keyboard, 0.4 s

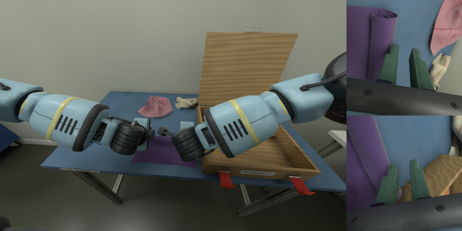R 54 402 326, 8 70 71, 5 -72 70, 17. L -109 399 337, 6 71 70, 7 -70 71, 17. Base. Head 5 42. Camera 452, 0 67 74, 100 0 0

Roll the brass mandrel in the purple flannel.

R> a1 r4 s14 L> a1 r4 s15
